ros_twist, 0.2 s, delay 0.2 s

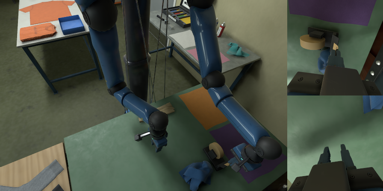R 423 -132 274, 9 0 -100, 100 1 9, 31. L 639 151 284, -5 0 -100, 100 -6 -5, 2. Base. Camera 633 -312 1007, -56 27 -78, 42 91 2

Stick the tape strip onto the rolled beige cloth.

right_twist: {linear: {x: 0.000, y: 0.000, z: 0.000}, angular: {x: 0.00, y: 0.00, z: 0.00}}
right_gripper: {position: 0.031}
left_twist: {linear: {x: -0.040, y: 0.001, z: 0.021}, angular: {x: 0.00, y: -0.08, z: 0.05}}
left_gripper: {position: 0.000}
cmd_vel: {linear: {x: 0.000, y: 0.000}, angular: {z: 0.00}}
